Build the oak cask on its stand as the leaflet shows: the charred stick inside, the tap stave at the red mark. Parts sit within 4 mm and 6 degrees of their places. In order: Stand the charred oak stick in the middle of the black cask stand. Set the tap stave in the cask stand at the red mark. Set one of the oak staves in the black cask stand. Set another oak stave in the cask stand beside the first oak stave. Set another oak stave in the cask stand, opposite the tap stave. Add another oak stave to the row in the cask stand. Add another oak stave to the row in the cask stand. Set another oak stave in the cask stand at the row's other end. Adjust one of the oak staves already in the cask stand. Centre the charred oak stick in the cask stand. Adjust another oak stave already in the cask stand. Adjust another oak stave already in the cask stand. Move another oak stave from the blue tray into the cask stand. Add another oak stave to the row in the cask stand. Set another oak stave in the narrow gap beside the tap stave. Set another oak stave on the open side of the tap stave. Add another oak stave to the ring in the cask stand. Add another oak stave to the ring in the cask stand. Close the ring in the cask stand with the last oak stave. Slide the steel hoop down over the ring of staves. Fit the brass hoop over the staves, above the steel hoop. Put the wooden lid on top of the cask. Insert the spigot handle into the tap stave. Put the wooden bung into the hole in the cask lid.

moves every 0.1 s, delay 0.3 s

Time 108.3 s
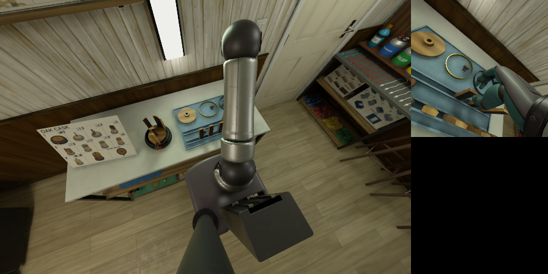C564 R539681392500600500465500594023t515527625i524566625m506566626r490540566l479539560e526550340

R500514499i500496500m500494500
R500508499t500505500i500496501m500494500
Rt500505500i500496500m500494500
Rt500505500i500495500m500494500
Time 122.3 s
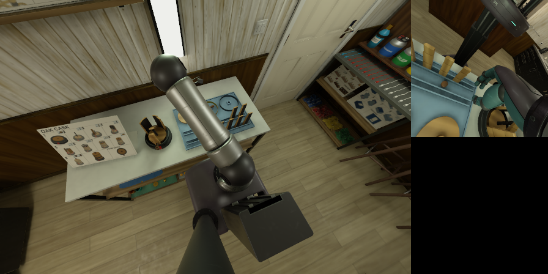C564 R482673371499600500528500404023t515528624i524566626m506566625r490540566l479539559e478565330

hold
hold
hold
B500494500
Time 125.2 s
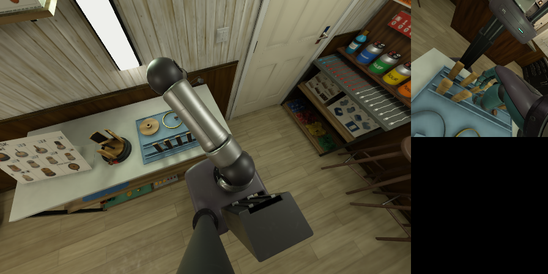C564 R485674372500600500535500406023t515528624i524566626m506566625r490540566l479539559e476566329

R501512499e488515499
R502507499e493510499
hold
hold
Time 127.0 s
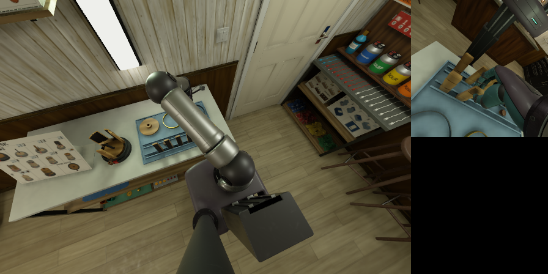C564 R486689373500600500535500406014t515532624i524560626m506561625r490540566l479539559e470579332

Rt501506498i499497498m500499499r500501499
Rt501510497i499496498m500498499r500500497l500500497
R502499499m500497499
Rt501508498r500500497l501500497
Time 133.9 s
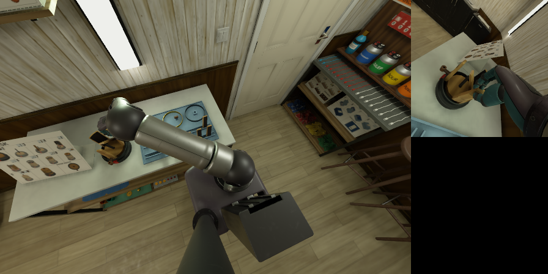C564 R369673341480598503408482466007t515535625i524556626m507558626r490542557l478542552e452576298

R499502500500498500500
R499504500500498500500
R500505500
R502505500
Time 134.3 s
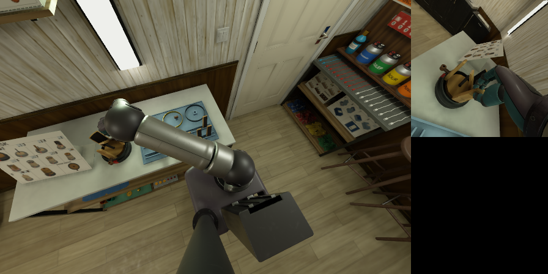C564 R369673341480598505407483466007t515535625i524556626m507558626r490542557l478542552e452576298

R503503500
R505501501
R506501501
R507501502
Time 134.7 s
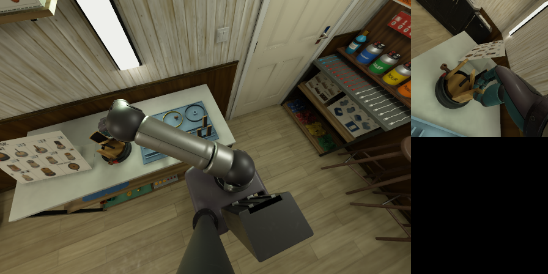C564 R369675341480598504408483465007t515535625i524556626m507558626r490542557l478542552e451578298

R505501501
R500503499502499498500
R494505497503499495500
R489507494504498493500
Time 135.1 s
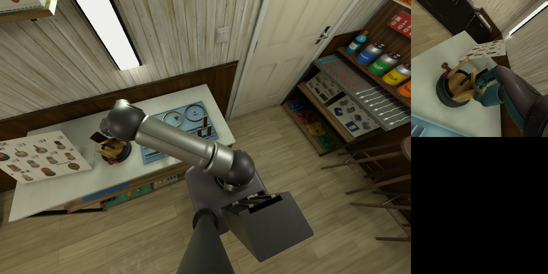C564 R370676341480598504408483465007t515535625i524556626m507558626r490542557l478542552e452578299

R487510493504498491500
R487509493504498492500
R491508495503499494500i499497499
R495505496502499497500m499496499r500500501l500499501
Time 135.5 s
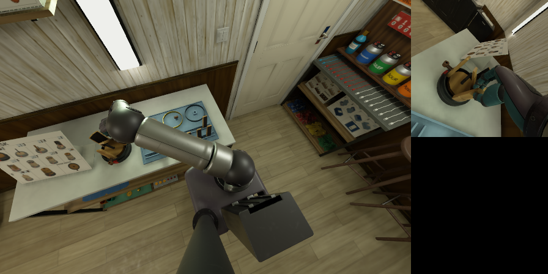C564 R369678341484599507408488463007t515535625i524556626m507558625r490542557l478542552e450580298

R499504499
R501502500m499495498
Rt500506498i500499500
hold
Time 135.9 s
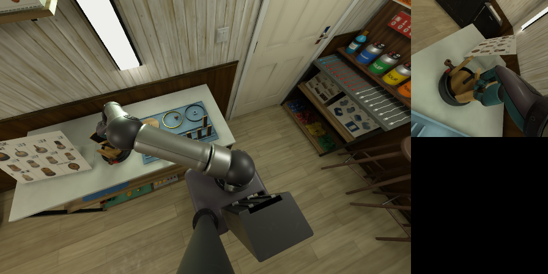C564 R365681339492599510408496461003t516538624i524553625m507557625r490542557l478541552e448585295

Rt499506498r500500499l501501499
Rm500495498
hold
hold
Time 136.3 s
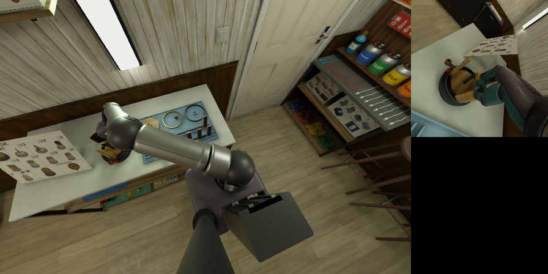C564 R365681340492599510408497461002t517538624i524553625m506557625r490542558l478541553e448586295

Rt499503499m500497499
Rt500501500i500501500m499500500
Rt500498500i500502500m500502500
Rt500496500i500505500m500504500
R501500500t499490500i500512500m500509500r500500502l500499502
Rt499488500m500509500l500498504
R501499499t499493500m500505500r500497504l500499503
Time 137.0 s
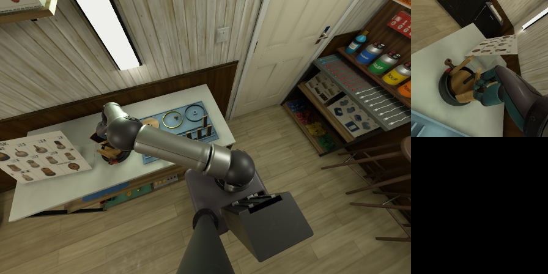C564 R365681340492599510408497461005t517537624i524554625m505559626r490542557l479542552e448586295

Rt499498500m501500500r500497504l500500503
Rr500498504l500500503
Rl500500502
Rr500500502l500500502
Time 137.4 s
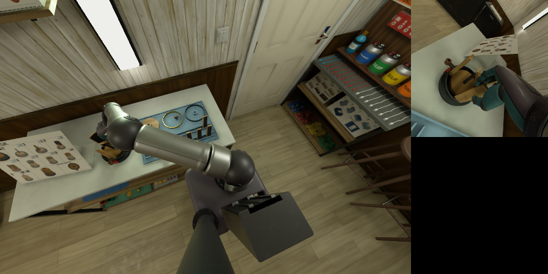C564 R365682340492599510408497461025t515527624i524566625m506567626r490541561l478540556e448586295

Rr500500502l500500501
hold
Rr500501501
Rr500501501l501499501
R502499499500503500500
R501499498500506500500
R501499498500509500500
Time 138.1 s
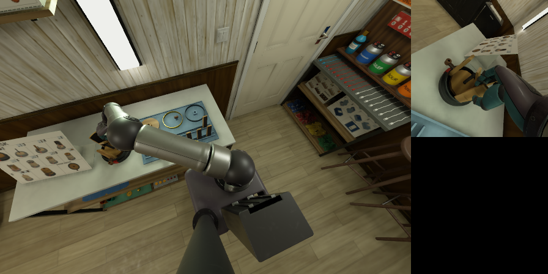C564 R365682339492599510408497461023t515528624i524566625m507566626r490540565l478540559e448586295

R501498497500510500500
R501498497500511500500
R501498497500511500500
R500497500499509498500
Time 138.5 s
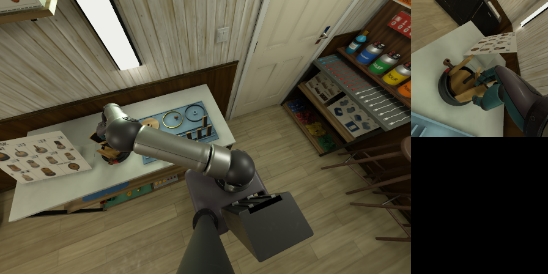C564 R365682339493599510406497466023t515528624i524566625m507566626r490540566l479539560e448585294

R498496502497507496500
R496494505495504494500
R496494506494502493500
R497493507494501494500
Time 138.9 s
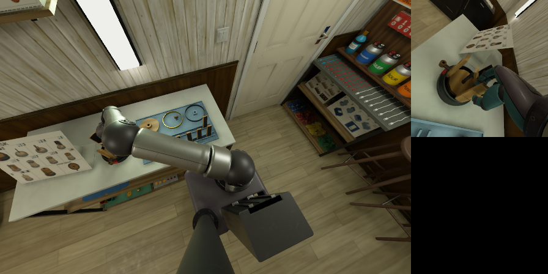C564 R365681339495599511403497478023t515528624i524566625m507566626r490540566l479539560e447584290

R499495505495500495500
R500496503497500497500
hold
hold
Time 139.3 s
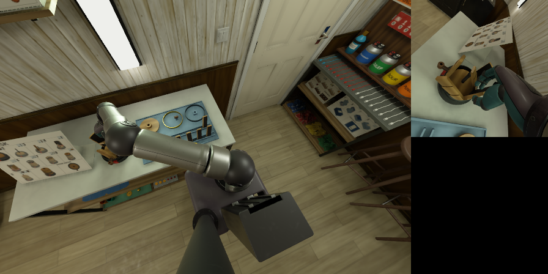C564 R363680340502600505402503481023t515528624i524566625m507566626r490540566l479539560e446588292

Rt500504500i500495500m500494500
hold
Rt500504500i500495500m500494500
Rt500504500i500495500m500494500
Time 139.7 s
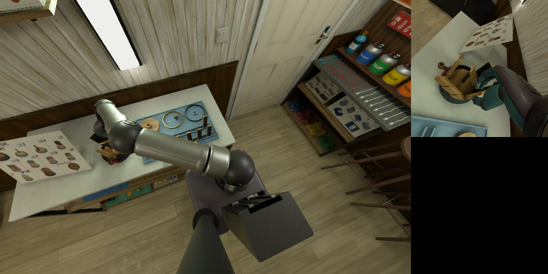C564 R363679341505600502402506481023t515528624i524566625m507566626r490540566l479539560e446590294

Rt500504500i500495500m500494500
Rt500504500i500495500m500494499
Rt500504500i500495500m500494499
Rt500504500i500495500
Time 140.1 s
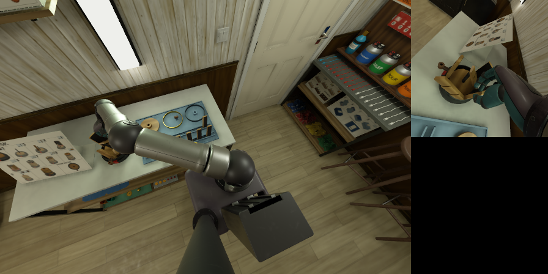C564 R363679341505600502402506481012t515532624i524560625m507559626r490540566l479539560e446590294

Rt500504500i500495500
Rt500504500
Rt500504500
Rt500502500i500498499
